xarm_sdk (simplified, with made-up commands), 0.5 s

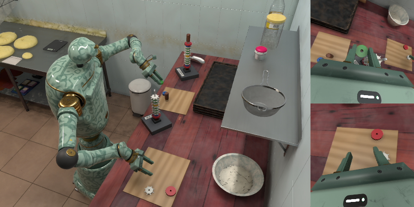R 472 -373 914, 71 1 -70, 1 -100 0, 63. L 494 145 1121, 69 -23 -69, -25 -97 6, 34. Base. Camera 614 -1205 2120, -9 75 -66, 100 8 -4
right.set_servo_cartesian([471.9, -373.0, 914.0, 179.7, -45.2, 1.0])
right.set_gripper_position(490)
left.set_servo_cartesian([494.5, 144.9, 1121.0, 174.9, -46.2, -11.0])
left.set_gripper_position(259)
base.move(0.0, 0.0, 0.0)

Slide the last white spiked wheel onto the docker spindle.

right.set_servo_cartesian([465.7, -445.8, 860.2, 179.8, -45.2, -0.3])
left.set_servo_cartesian([465.6, 81.0, 1146.2, 173.7, -46.6, -26.4])
left.set_gripper_position(237)
base.move(0.1, -0.2, 0.0)
